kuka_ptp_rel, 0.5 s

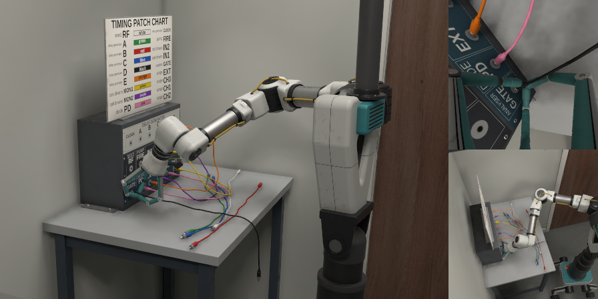R joints 88 27 -110 100 49 -67 -34, 710 -58 19, 52 -3 -85, -44 85 -30, 6, tips 0 -9 164, 5 8 165, -4 9 165. Torso joints 364. Base. Camera -415 1269 656, 50 -83 -26, -85 -52 2

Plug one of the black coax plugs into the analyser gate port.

PTP_REL {A1 0.14, A2 1.29, A3 0.00, A4 2.87, A5 -0.93, A6 -1.05, A7 1.36}
GRIP(21.8)
SET_thumb({thumb_x 0.0, thumb_y -35.7, thumb_z 21.6})
SET_index({index_x 36.9, index_y 21.4, index_z 25.9})
SET_middle({middle_x -35.7, middle_y 22.4, middle_z 26.2})
SET_base({forward 0.0, left 0.0, turn_left 0.04})
